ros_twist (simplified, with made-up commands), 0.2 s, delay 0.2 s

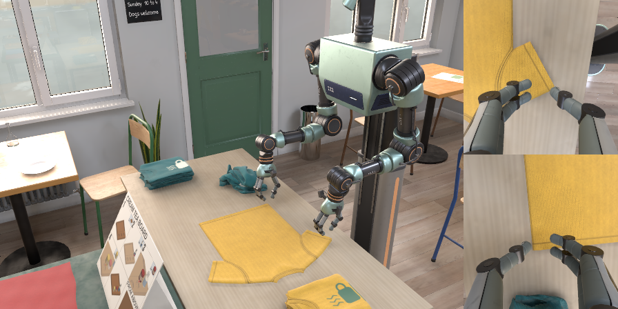R 375 -141 59, 8 22 -97, 100 -3 8, 29, tips 0 -24 145, 12 23 146, -12 23 146. L 294 172 57, 6 -16 -99, -100 0 -6, 29, tips 0 24 145, 12 -22 147, -12 -22 147. Base. Camera 1164 1260 1035, -37 -82 -43, -91 42 -4

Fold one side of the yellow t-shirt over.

right_twist: {linear: {x: 0.004, y: 0.000, z: -0.019}, angular: {x: 0.00, y: 0.00, z: 0.00}}
right_gripper: {position: 0.029}
right_thumb: {thumb_x: 0.000, thumb_y: 0.000, thumb_z: 0.000}
right_index: {index_x: 0.000, index_y: 0.000, index_z: 0.000}
right_middle: {middle_x: 0.000, middle_y: 0.000, middle_z: 0.000}
left_twist: {linear: {x: 0.004, y: 0.000, z: -0.018}, angular: {x: 0.00, y: 0.00, z: 0.00}}
left_gripper: {position: 0.029}
left_thumb: {thumb_x: 0.000, thumb_y: 0.000, thumb_z: 0.000}
left_index: {index_x: 0.000, index_y: 0.000, index_z: 0.000}
left_middle: {middle_x: 0.000, middle_y: 0.000, middle_z: 0.000}
cmd_vel: {linear: {x: 0.000, y: 0.000}, angular: {z: 0.00}}
